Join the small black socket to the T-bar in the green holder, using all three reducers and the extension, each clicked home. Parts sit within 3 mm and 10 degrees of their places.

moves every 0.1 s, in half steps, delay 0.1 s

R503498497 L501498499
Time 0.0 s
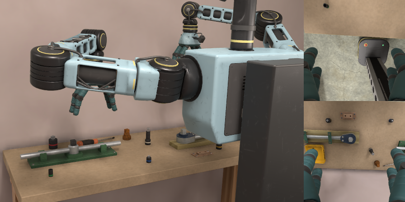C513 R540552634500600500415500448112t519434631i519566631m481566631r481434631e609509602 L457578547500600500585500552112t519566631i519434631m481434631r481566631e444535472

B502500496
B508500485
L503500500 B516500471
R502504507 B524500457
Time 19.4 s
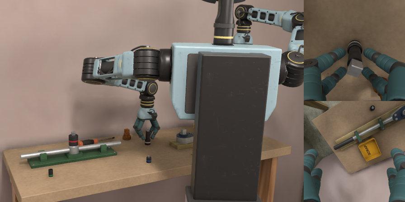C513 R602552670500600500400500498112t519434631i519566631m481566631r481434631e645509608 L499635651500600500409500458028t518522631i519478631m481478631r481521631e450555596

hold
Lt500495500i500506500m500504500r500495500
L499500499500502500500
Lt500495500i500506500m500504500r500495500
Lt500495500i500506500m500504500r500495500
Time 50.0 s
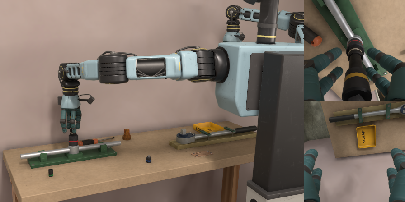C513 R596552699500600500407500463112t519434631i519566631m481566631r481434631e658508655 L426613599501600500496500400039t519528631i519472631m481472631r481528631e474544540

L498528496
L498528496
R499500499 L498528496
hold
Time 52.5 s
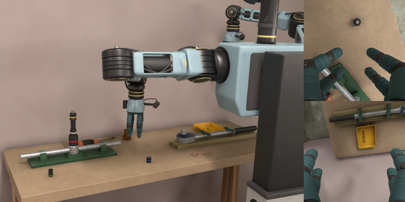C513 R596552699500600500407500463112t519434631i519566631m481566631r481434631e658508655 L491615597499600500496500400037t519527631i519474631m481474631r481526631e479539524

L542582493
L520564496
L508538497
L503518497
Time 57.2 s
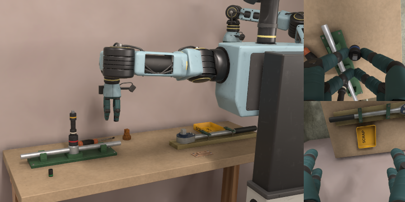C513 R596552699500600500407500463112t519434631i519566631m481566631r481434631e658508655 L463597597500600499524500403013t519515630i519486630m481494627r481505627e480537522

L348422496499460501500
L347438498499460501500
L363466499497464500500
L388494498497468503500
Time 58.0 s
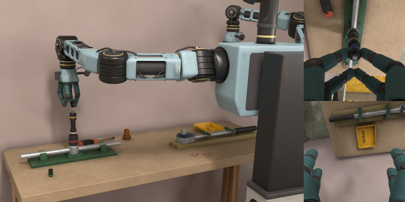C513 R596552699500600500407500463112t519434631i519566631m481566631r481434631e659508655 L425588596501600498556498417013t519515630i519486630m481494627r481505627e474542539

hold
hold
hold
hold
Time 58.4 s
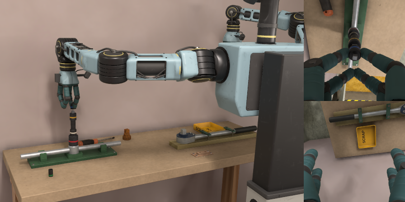C513 R596552699500600500407500463112t519434631i519566631m481566631r481434631e658508655 L425589596500600498556498417013t519515630i519486630m481494627r481505627e474542539

L503504497501500501500
L503508497
L503510497
L503510497
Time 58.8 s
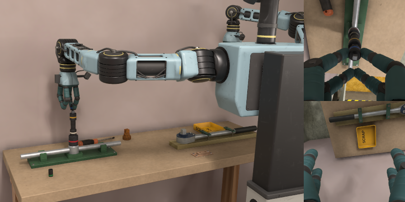C513 R596552699500600500407500463112t519434631i519566631m481566631r481434631e658508655 L425590596500600498556499417013t519515630i519486630m481494627r481505627e474542539

L501508499
L503506500
L503504500
hold
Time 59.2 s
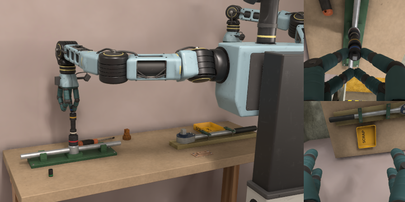C513 R596552699500600500407500463112t519434631i519566631m481566631r481434631e658508655 L425591596500600498556499417013t519515630i519486630m481494627r481505627e474543539

hold
hold
Lt500488495i500518492m500510494r500490494
L504500498t500496499i500506498m500504499r500496499
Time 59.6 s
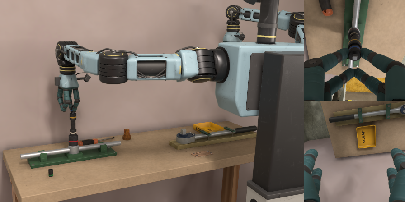C513 R596552699500600500407500463112t519434631i519566631m481566631r481434631e658508655 L425592596500600498556499417013t519515630i519486630m481494627r481505627e474543539

Lt500501500i500499500m500499500r500501500
Lt500503500i500497500m500497500r500503500
Lt500505500i500495500m500495500r500505500
L504500498t500511500i500490500m500486502r500514502
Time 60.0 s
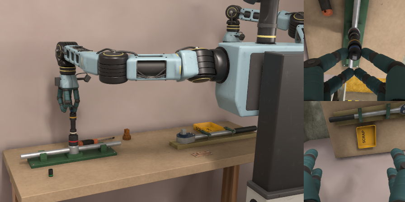C513 R596552699500600500407500463112t519434631i519566631m481566631r481434631e658508655 L425592596500600498556499417018t519518630i519483631m481492628r481508628e474543539

L507512501503500500500t500509501m500485503r500515503
L513528504t500504501m500487503r500513503
L514546505503500500500r500508501
L514560505t500499500m500495501r500505501
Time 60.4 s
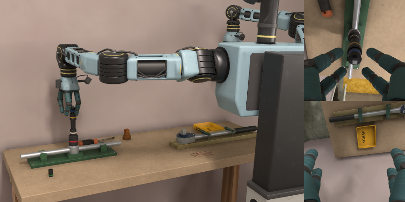C513 R596552699500600500407500463112t519434631i519566631m481566631r481434631e658508655 L426595597500600499556499417035t519526631i519474631m481478630r481522631e475543538

L509566502
L506566500
L501552499
L501540499t500501500r500501500
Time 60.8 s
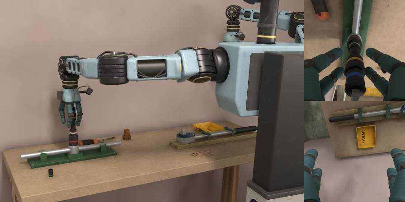C513 R596552699500600500407500463112t519434631i519566631m481566631r481434631e658508655 L427606598500600500556500417035t519525631i519474631m481474631r481525631e475544538

L500528497
L500524497501500501500
L498524496
L498530496
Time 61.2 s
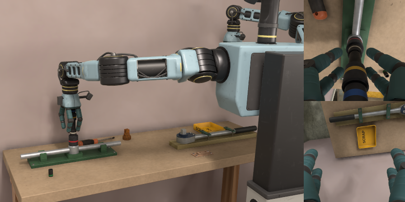C513 R597552698500600500407500463112t519434631i519566631m481566631r481434631e658508655 L426610597500600501556501417036t519526631i519474631m481474631r481526631e475545538

L496530496
hold
hold
hold
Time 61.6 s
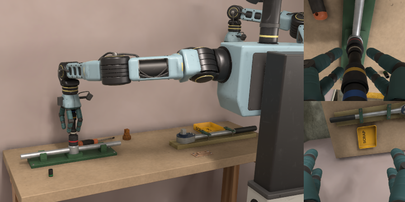C513 R597552699500600500407500463112t519434631i519566631m481566631r481434631e658509655 L426611598500600501556501417036t519526631i519474631m481474631r481526631e474546539

L497510497t500499500m500501500r500499500
L498486496t500495499i500507499m500507499r500492499
L498448496t500499500i500501500m500501500r500499500
L501406496t500494499i500509498m500509498r500491498
L508364497t500501500i500499500m500498500r500502500
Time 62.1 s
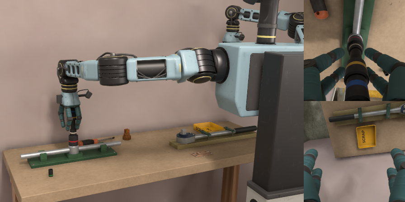C513 R595552699500600500407500463112t519434631i519566631m481566631r481434631e658509655 L425607597500600500556500417031t519524631i519477630m481477631r481522631e475545538

L509348490i500498501
L498366455500508500500t500503501
L478404415499514499500
L464466383499520499500
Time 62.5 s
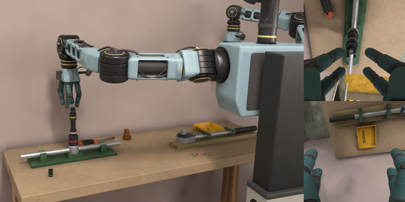C513 R597552699500600500407500463112t519434631i519566631m481566631r481434631e659508655 L426584594499600501554501416032t519524631i519476631m481476631r481523631e475541536

L459522370499522499500
L464572374500522500500
L467602388500520500500
L473622405499516501500
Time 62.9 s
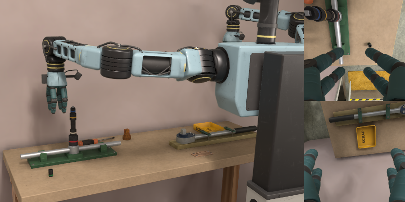C513 R596552698500600500407500463112t519434631i519566631m481566631r481434631e658508655 L419589573500600501543501410033t519525631i519476631m481476631r481524631e478537526

L477632416499514501500
L480634427499512501500
L483632438500512503500
L488620457
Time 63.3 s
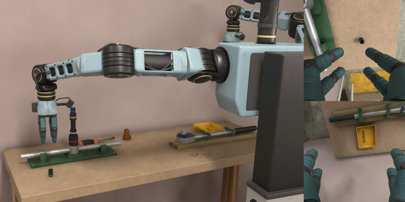C513 R596552699500600500407500463112t519434631i519566631m481566631r481434631e658509655 L414611559501600500535500406033t519525631i519476631m481476631r481524631e479536523

L495604473
L499580486
L503560494
L503534500
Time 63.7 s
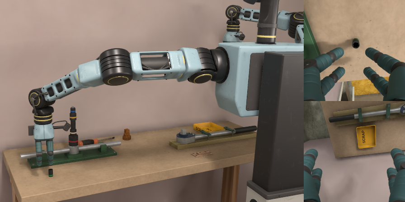C513 R596552699500600500407500463112t519434631i519566631m481566631r481434631e658509655 L413630555500600500533501405033t519525631i519476631m481476631r481524631e477542528

L503516500500500500500
hold
hold
hold
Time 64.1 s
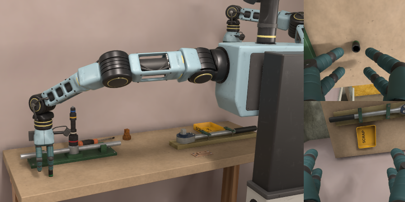C513 R596552699500600500407500463112t519434631i519566631m481566631r481434631e658509655 L413632555500600500533500405033t519525631i519476631m481476631r481524631e477543529

L504508496t500499499i500502499
L505518494t500495499i500507498m500505499r500494499
L505526494t500499500i500501500m500499500r500500501
L504524496t500496499i500507499m500507499r500493499
L504516498t500501501i500498501m500499501r500502501
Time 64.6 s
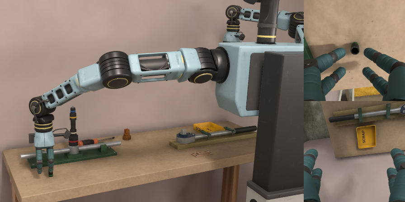C513 R596552699500600500407500463112t519434631i519566631m481566631r481434631e658509655 L413635554500600500533500406026t519522631i519479630m481478630r481521631e477544529

Lt500501500
hold
hold
hold
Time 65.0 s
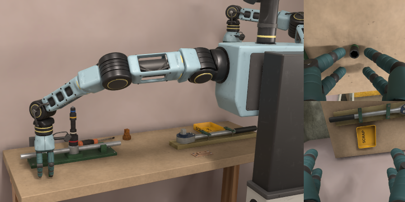C513 R596552699500600500407500463112t519434631i519566631m481566631r481434631e658509655 L413637554500600500533500405029t519523631i519478631m481477631r481523631e477545530

Li500499500
L501500499t500496500i500505500m500505500r500494500
hold
L501500499500498500500t500496501i500505500m500505500r500494500
Lt500496501i500505500m500505500r500494500
Lt500495500i500505500m500505500r500494500
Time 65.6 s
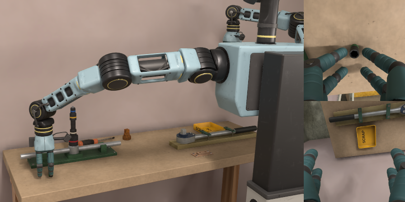C513 R596552699500600500407500463112t519434631i519566631m481566631r481434631e658509655 L413637554500600500533500406021t519519631i519482631m481481631r481518631e477545530

Lt500494500i500505500m500505500r500494500
Lt500494500i500505500m500505500r500494500
Lt500499500i500501500m500505500r500494500
Lm500505500r500494500
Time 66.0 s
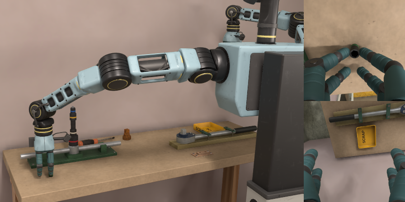C513 R596552699500600500407500463112t519434631i519566631m481566631r481434631e658509655 L413637554500600500533500406012t519514632i519486632m481487631r481511632e476545531

Lm500505500r500494499
Lm500505500
Lt500498499i500502499m500501499r500498499
Lt500489496i500515494m500513494r500487494
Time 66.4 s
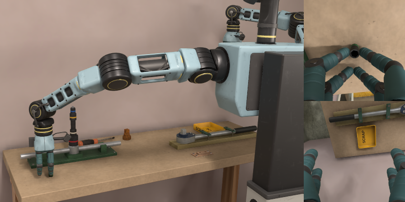C513 R596552699500600500407500463112t519434631i519566631m481566631r481434631e658509655 L413637554500600500533500406013t519515632i519486632m481492631r481506631e476545531

Lt500481491i500527486m500524485r500475485
Lt500477488i500534479m500531478r500468477
hold
Li500534479m500530479
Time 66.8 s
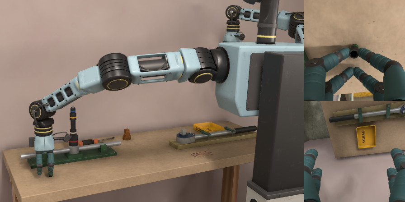C513 R596552699500600500407500463112t519434631i519566631m481566631r481434631e658509655 L413637554500600500533500406008t519512630i519487631m481494630r481504630e476545531

hold
L504498498
L504496498
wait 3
L503478500
L503456500
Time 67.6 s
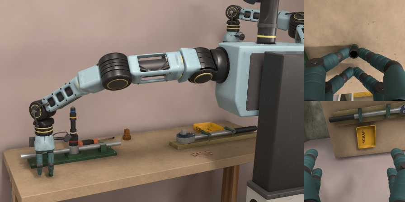C513 R596552699500600500407500463112t519434631i519566631m481566631r481434631e658509655 L413637554500600500533500406008t519511630i519487631m481494630r481503630e477545530

L505422507
L509394517500502500500
L514372538500504500500e513470466
L518360557501506501500
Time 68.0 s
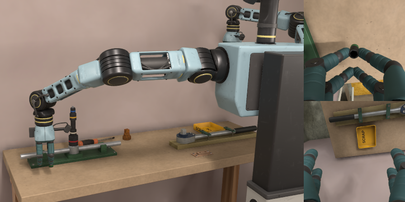C513 R596552699500600500407500463112t519434631i519566631m481566631r481434631e658509655 L414627555500600500533500406008t519511630i519487631m481494630r481503630e478540526

L521358574501506501500
L523360584503508500500
L526364592503508500500
L528370599503510500500
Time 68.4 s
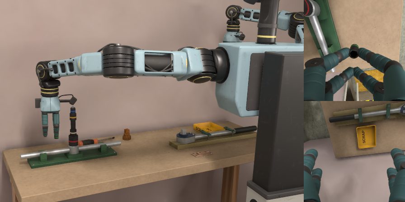C513 R596552699500600500407500463112t519434631i519566631m481566631r481434631e658509655 L416603567499600501530501404008t519511630i519487631m481494630r481503630e480537523

L531380611504510501500
L533398615504510501500t500480490i500534478r500470478
L531432611504510501500
L528470594503508500500
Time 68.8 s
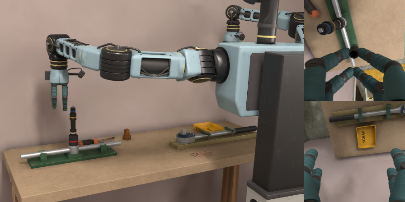C513 R596552699500600500407500463112t519434631i519566631m481566631r481434631e658509655 L421583584498600503524503403008t519512630i519487631m481494630r481503630e477539530

L521504563
L513524531
L506522508
hold
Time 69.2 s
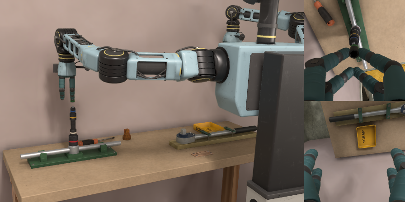C513 R596552699500600500407500463112t519434631i519566631m481566631r481434631e658508655 L424581597498600504521504402008t519512630i519487631m481494630r481503630e474541538

hold
hold
hold
hold
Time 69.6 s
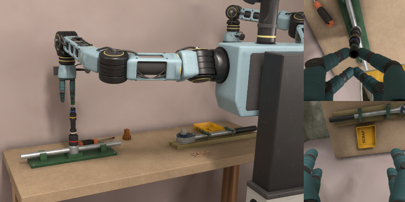C513 R596552698500600500407500463112t519434631i519566631m481566631r481434631e658509655 L424582597499600504521504402008t519512630i519487631m481494630r481503630e475542538

L503504500
L503510500i500535477r500469477
L503512500
L501510499
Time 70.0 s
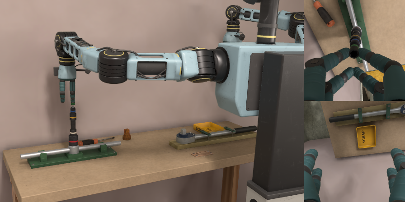C513 R596552699500600500407500463112t519434631i519566631m481566631r481434631e658509655 L424583598499600504521505402008t519512630i519487631m481494630r481503630e475542538

L501508499
L501510499
L501512499
L501512499
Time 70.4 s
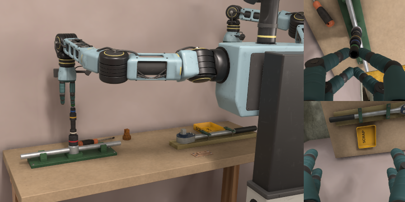C513 R596552699500600500407500463112t519434631i519566631m481566631r481434631e658508655 L424585598499600505521505402008t519512630i519487631m481494630r481503630e475542538

L501512499
hold
hold
L500504497500496500500
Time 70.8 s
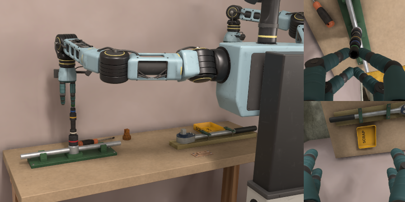C513 R597552699500600500407500463112t519434631i519566631m481566631r481434631e658509655 L424585598499600505521505402008t519512630i519488631m481494630r481503630e474542538

L500498497500488500500
L500498494499472501500
L502498491499456501500
L505498491499446501500
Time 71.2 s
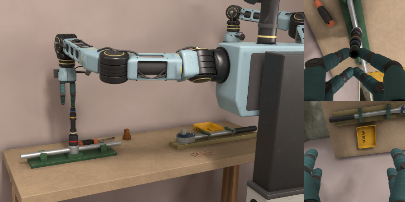C513 R596552699500600500407500463112t519434631i519566631m481566631r481434631e658509655 L424585597499600505527505404008t519512630i519488631m481494630r481503630e475542538

L507500490500442500500
L505504491500446500500
L505508491500454500500
L504510496500470500500
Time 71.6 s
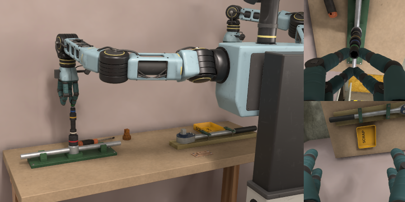C513 R596552699500600500407500463112t519434631i519566631m481566631r481434631e658509655 L424585596498600504555504417008t519512630i519488631m481494630r481503630e475541536

L503514497
hold
hold
hold
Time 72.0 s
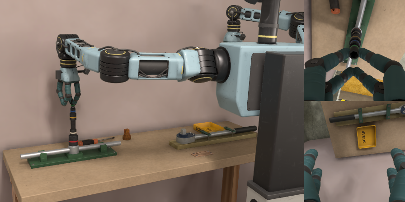C513 R597552698500600500407500463112t519434631i519566631m481566631r481434631e658509655 L425585595498600504566505425008t519512630i519488631m481494630r481503630e475541535

L499506499499494501500
L501500499499486501500
L503498497499468501500
L505500494499454501500
